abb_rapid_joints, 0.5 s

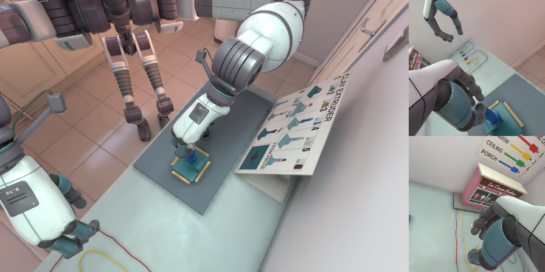R joints 152 46 -95 95 -96 74 -136, 841 -184 260, 0 0 -100, 99 12 0, 32, tips 21 32 153, 34 84 155, 9 85 155. L joints 142 48 -89 104 107 -63 -6, 731 83 190, 0 0 -100, -45 89 0, 19, tips 21 -38 153, 34 -77 155, 9 -77 154. Torso joints 275. Camera 958 1 689, -42 22 -88, 36 93 6
T_ROB_R: MoveAbsJ [151.8,45.7,-95.2,94.8,-96.5,74.0,-135.7], vmax, fine, tool0;
T_ROB_R: g_MoveTo 31.7;
T_ROB_R: Set_thumb [21.0,32.2,153.2];
T_ROB_R: Set_index [33.9,84.1,154.8];
T_ROB_R: Set_middle [9.3,84.6,154.8];
T_ROB_L: MoveAbsJ [142.3,47.7,-88.7,103.9,107.3,-63.3,-6.3], vmax, fine, tool0;
T_ROB_L: g_MoveTo 18.6;
T_ROB_L: Set_thumb [21.1,-38.1,153.1];
T_ROB_L: Set_index [34.0,-77.1,155.2];
T_ROB_L: Set_middle [8.7,-77.0,154.5];
Set_torso [274.6];

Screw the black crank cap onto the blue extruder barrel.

T_ROB_R: MoveAbsJ [151.7,45.7,-95.3,94.8,-96.5,73.9,-135.7], vmax, fine, tool0;
T_ROB_R: g_MoveTo 31.9;
T_ROB_R: Set_thumb [21.1,32.1,153.2];
T_ROB_R: Set_index [33.8,83.9,154.8];
T_ROB_R: Set_middle [9.2,83.9,154.8];
T_ROB_L: MoveAbsJ [150.5,51.7,-93.3,112.7,95.6,-64.3,23.1], vmax, fine, tool0;
T_ROB_L: g_MoveTo 45.6;
T_ROB_L: Set_thumb [21.0,-24.1,153.1];
T_ROB_L: Set_index [34.0,-92.1,154.3];
T_ROB_L: Set_middle [8.7,-92.5,154.5];
